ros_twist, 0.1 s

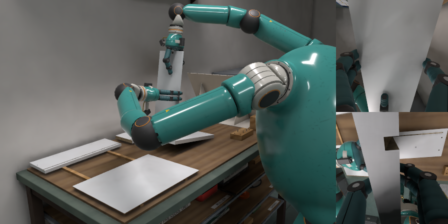R 519 113 347, -2 18 -98, 10 -98 -18, 5, tips 0 -11 144, 12 12 146, -12 12 146. L 529 137 253, 12 -98 -17, 99 12 1, 110, tips 0 64 146, 12 -63 147, -12 -63 147. Base. Camera -387 979 480, 71 -66 -24, -68 -73 -3

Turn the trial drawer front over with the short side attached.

right_twist: {linear: {x: 0.000, y: 0.000, z: 0.000}, angular: {x: 0.00, y: 0.00, z: 0.00}}
right_gripper: {position: 0.000}
right_thumb: {thumb_x: 0.000, thumb_y: 0.000, thumb_z: 0.000}
right_index: {index_x: 0.000, index_y: 0.000, index_z: 0.000}
right_middle: {middle_x: 0.000, middle_y: 0.000, middle_z: 0.000}
left_twist: {linear: {x: 0.000, y: 0.000, z: 0.000}, angular: {x: 0.00, y: 0.00, z: 0.00}}
left_gripper: {position: 0.096}
left_thumb: {thumb_x: 0.000, thumb_y: 0.000, thumb_z: 0.000}
left_index: {index_x: 0.000, index_y: 0.000, index_z: 0.000}
left_middle: {middle_x: 0.000, middle_y: 0.000, middle_z: 0.000}
cmd_vel: {linear: {x: 0.000, y: 0.000}, angular: {z: 0.00}}
